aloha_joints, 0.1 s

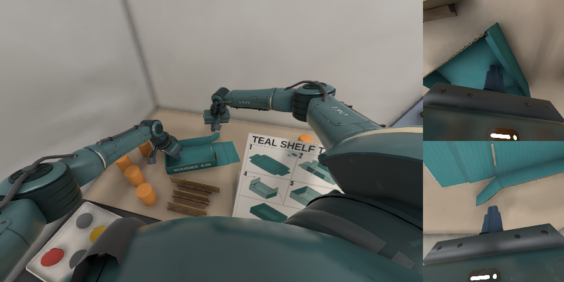R joints 74 42 -94 67 -102 58 -135, 599 -307 900, 26 3 -96, 26 96 9, 0. L joints 71 -9 -100 37 98 -60 -18, 534 -95 866, -1 -29 -96, 88 46 -15, 0. Torso joints 490. Base. Head -28 47. Camera 97 -36 1418, 61 -32 -73, -46 -89 0
[1.243, -0.151, -1.752, 0.651, 1.702, -1.038, -0.318, 0.00, 1.288, 0.735, -1.643, 1.174, -1.778, 1.005, -2.360, 0.00, 0.490, 0.000, 0.000, 0.000, -0.481, 0.819]

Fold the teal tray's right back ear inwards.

[1.218, -0.171, -1.755, 0.603, 1.703, -1.032, -0.345, 0.00, 1.257, 0.774, -1.651, 1.215, -1.784, 0.982, -2.352, 0.00, 0.489, 0.000, 0.000, 0.000, -0.481, 0.819]
